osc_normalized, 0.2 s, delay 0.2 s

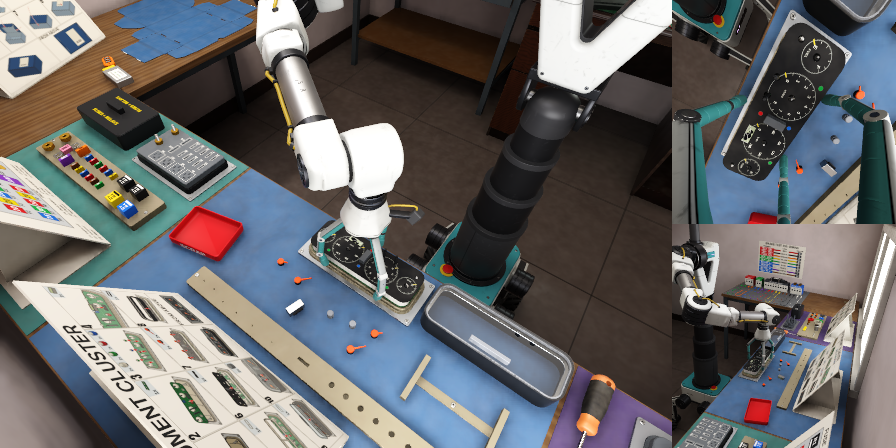R 463 -149 36, 0 0 -100, 100 2 0, 127, tips 0 -70 200, 61 35 200, -61 35 200. Base. Camera 811 62 684, -49 -38 -79, -62 78 0

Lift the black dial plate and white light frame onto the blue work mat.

[0.000, 0.000, 0.000, 0.000, 0.000, 0.000, -0.33, 0.000, 0.045, 0.000, -0.043, -0.022, 0.000, 0.043, -0.022, 0.000, 0.000, 0.000, 0.000]
